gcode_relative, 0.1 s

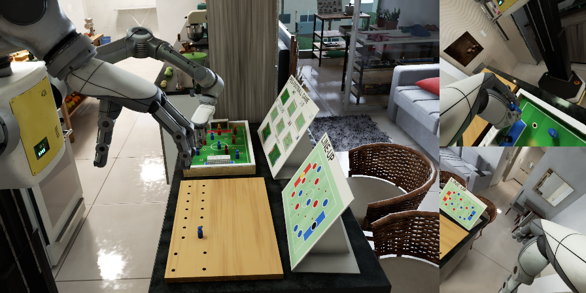R 519 -473 484, 0 0 -100, 100 0 0, 104, tips 9 -10 133, 25 112 135, 7 113 135, -11 113 131. L 529 327 104, 0 -1 -100, 41 91 -1, 6, tips 17 -39 134, 26 -63 136, 7 -60 135, -11 -46 62. Base. Camera 642 -943 730, -2 89 -45, 100 0 -5

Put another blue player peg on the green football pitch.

T2 G91 G1 X0.8 Y4.3 Z-10.6 A0.0 B0.0 C0.0 S0.0
